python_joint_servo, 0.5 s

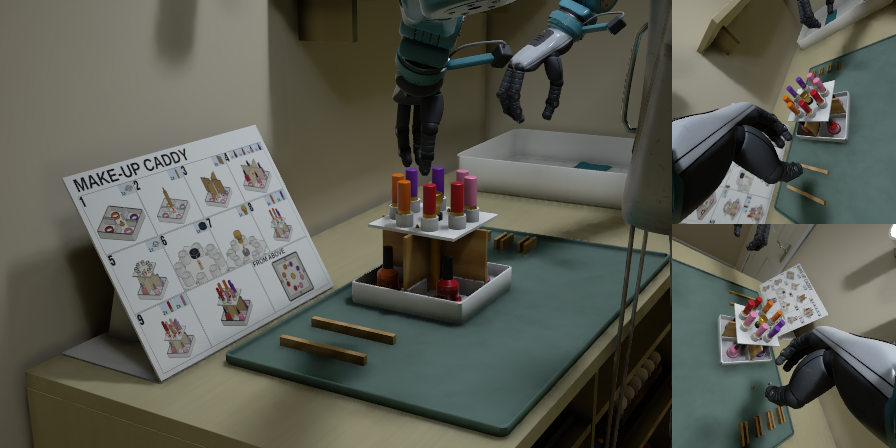R joints 105 66 -123 131 60 -37 32, 377 -199 278, 0 0 -100, 71 71 0, 35, tips 15 22 124, 24 72 126, 6 72 125. L joints 92 69 -108 131 62 -42 27, 376 200 279, 0 0 -100, -71 71 0, 35, tips 15 -21 125, 24 -72 125, 6 -71 125. Torso joints 471. Base. Camera -208 1301 562, 52 -80 -28, -84 -54 -2
right.servo_j([1.835, 1.157, -2.147, 2.282, 1.050, -0.649, 0.558])
right.gripper.move(0.035)
right.move_thumb(0.015, 0.022, 0.124)
right.move_index(0.024, 0.072, 0.126)
right.move_middle(0.006, 0.072, 0.125)
left.servo_j([1.612, 1.205, -1.883, 2.285, 1.081, -0.740, 0.471])
left.gripper.move(0.035)
left.move_thumb(0.015, -0.021, 0.125)
left.move_index(0.024, -0.072, 0.125)
left.move_middle(0.006, -0.071, 0.125)
torso.move(0.471)
base.move(0.000, 0.000, 0.000)

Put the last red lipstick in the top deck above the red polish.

finish()
